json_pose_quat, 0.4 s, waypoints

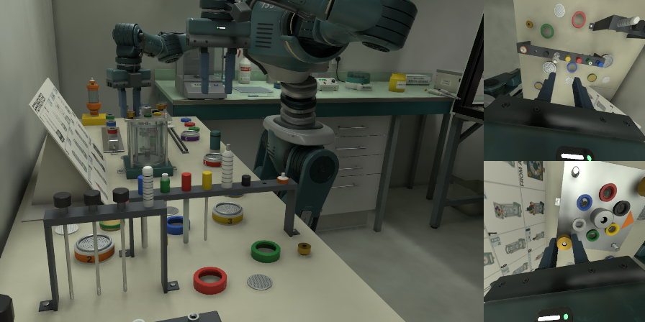R 491 -8 194, 1 0 -100, -93 -36 -1, 27. L 360 418 332, 0 1 -100, 100 -5 0, 34. Base. Camera 568 1168 449, -32 -89 -32, -95 32 5
{"right": {"position": [0.491, -0.008, 0.194], "rotation": [0.002, -0.825, 0.566, -0.002], "gripper": 0.027}, "left": {"position": [0.360, 0.418, 0.332], "rotation": [0.004, -0.725, -0.689, -0.003], "gripper": 0.034}, "base": [0.000, 0.000, 0.000]}

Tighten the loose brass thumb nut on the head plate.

{"right": {"position": [0.490, -0.008, 0.194], "rotation": [-0.001, -0.756, 0.654, 0.001], "gripper": 0.000}, "left": {"position": [0.359, 0.417, 0.332], "rotation": [0.004, -0.726, -0.688, -0.003]}}
